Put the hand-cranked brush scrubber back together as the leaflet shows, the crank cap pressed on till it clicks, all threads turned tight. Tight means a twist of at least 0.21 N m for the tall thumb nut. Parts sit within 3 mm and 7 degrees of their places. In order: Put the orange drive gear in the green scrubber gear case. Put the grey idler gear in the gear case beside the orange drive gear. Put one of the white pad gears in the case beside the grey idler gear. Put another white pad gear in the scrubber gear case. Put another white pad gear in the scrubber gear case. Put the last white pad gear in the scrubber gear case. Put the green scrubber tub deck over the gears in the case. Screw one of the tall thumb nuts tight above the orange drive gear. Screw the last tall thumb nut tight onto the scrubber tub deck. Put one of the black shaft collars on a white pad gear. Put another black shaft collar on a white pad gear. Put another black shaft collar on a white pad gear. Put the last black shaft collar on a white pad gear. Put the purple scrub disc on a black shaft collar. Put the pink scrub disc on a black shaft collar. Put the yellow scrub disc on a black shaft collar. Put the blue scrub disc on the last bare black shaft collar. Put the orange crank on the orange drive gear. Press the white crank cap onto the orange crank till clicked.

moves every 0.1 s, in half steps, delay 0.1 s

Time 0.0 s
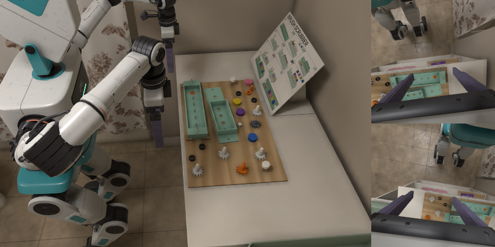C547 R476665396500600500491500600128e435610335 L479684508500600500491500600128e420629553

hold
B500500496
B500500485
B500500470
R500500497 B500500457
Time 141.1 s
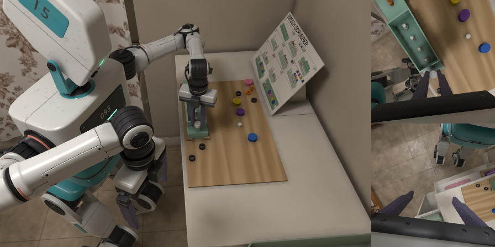C547 R474665336500600500542500591128e408609303 L506713444500600500590500456027e499660518

L500502500500604500500
L500500500500604500500e500496500
L500502500500606500500
L500502500500606500500
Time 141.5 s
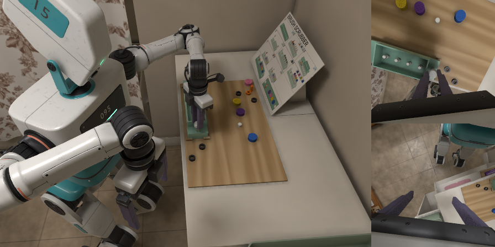C547 R474665336500600500542500591128e408609303 L507713444500600500532500405027e500660518

L500502500500606500500
L500502500500604500500
L500502500500604500500
L500502500501606502500e502496499
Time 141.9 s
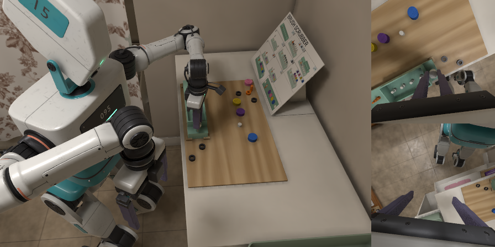C547 R474665336500600500542500591128e408609303 L507713444501600500455500411027e500662518

L500502500501606502500
L500502500500606500500
L500500500500606500500
L500500500500604500500
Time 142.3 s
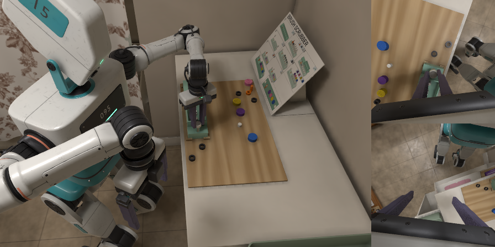C547 R474665336500600500542500591128e408609303 L507713444500600500404500471027e500661517

L500500500500604500500
L500502500500606500500
L500502500501606502500
L500502500501606502500e502498499
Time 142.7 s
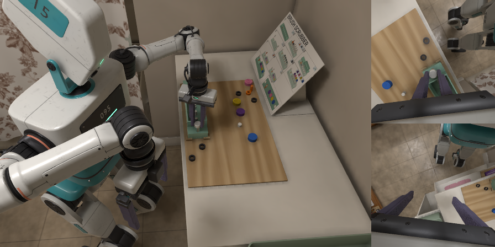C547 R474665336500600500542500591128e408609303 L506713444501600500408500539027e500662517

L500500500501604502500
L500500500501604502500
L500500500501606502500
L500500500501606502500
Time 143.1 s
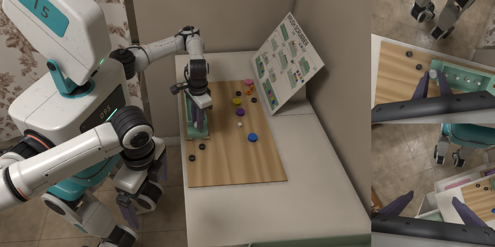C547 R474665336500600500542500591128e408609303 L506713444501600500472500596027e500663517

L500502500501606502500
L500502500501606502500e502498499
L500500500500604500500
L500500500500604500500
